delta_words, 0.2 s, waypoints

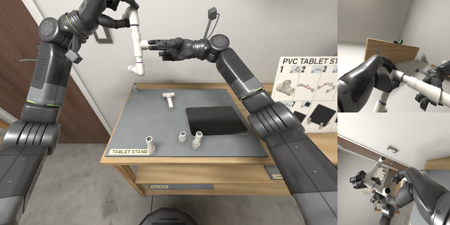R -46 111 445, -85 -13 -51, -53 23 82, 45, tips 15 17 124, 23 77 125, 6 77 125, -10 40 66, -21 39 60. L -106 27 439, 87 18 46, -34 89 29, 23, tips 16 -28 124, 24 -68 125, 6 -64 124, -10 -43 56, -22 -42 51. Base. Head 0 35. Camera 410, 0 71 71, 100 0 0

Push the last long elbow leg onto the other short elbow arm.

R left 1 tipaway 0 open 1t500500500i500500500m501500499r500500500l500500500 L right 0 close 15t501482495i498512497m500504498r500500500l501500500 B500500500 E499501
